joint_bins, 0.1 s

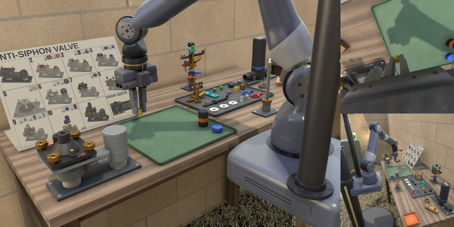R joints -38 31 90 -1 59 38, 405 265 109, 1 -1 -100, 0 -100 1, 15. Torso joints 502. Base. Camera -346 723 443, 74 -56 -37, -62 -79 -4

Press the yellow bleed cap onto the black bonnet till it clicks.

117 130 121 128 133 139 19 128 128 128 128
